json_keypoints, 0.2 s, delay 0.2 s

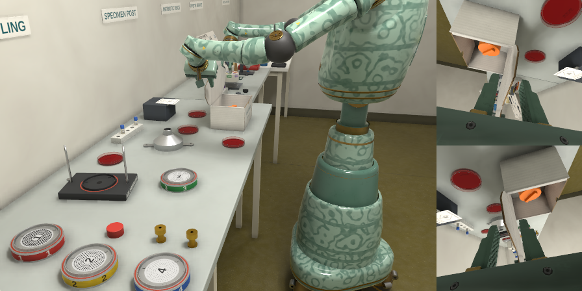R 558 -179 208, 1 71 -70, -100 2 0, 30. L 559 153 208, 0 -71 -70, 100 0 0, 30. Base. Camera 197 1453 523, 22 -89 -39, -97 -23 -1
{"right": {"points": [556.7, -264.6, 292.3, 583.3, -179.6, 208.1, 533.4, -178.6, 208.0]}, "left": {"points": [558.1, 238.8, 292.3, 583.8, 153.2, 208.4, 533.3, 153.0, 208.4]}, "base": [0.0, 0.0, 0.000]}

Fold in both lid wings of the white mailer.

{"right": {"points": [556.1, -248.9, 275.7, 579.6, -163.6, 191.9, 537.3, -162.8, 191.5]}, "left": {"points": [557.0, 222.6, 276.5, 579.7, 137.0, 192.6, 536.8, 136.8, 192.2]}, "base": [-0.1, 0.1, 0.000]}
